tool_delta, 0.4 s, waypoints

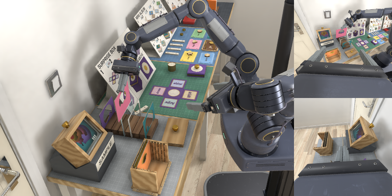R -176 792 1100, -26 55 -79, -95 0 31, 1. L 120 605 774, -57 46 68, 75 -4 66, 110. Base. Camera 1072, -5 61 79, 100 9 0

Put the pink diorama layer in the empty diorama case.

R561401597500501499499 L500500500 B500500500
